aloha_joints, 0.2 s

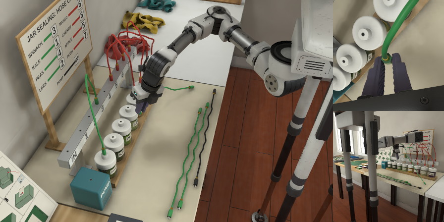R joints 47 98 -87 119 81 -82 112, 721 103 997, 31 2 -95, -58 -79 -21, 13. Torso joints 682. Base. Camera 381 1006 1896, 19 -70 -69, -97 -26 0
[0.817, 1.713, -1.527, 2.081, 1.418, -1.423, 1.950, 0.12, 0.682, 0.000, 0.000, 0.000]

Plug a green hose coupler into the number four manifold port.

[0.808, 1.803, -1.553, 2.054, 1.331, -1.440, 1.803, 0.00, 0.683, 0.000, 0.000, 0.000]
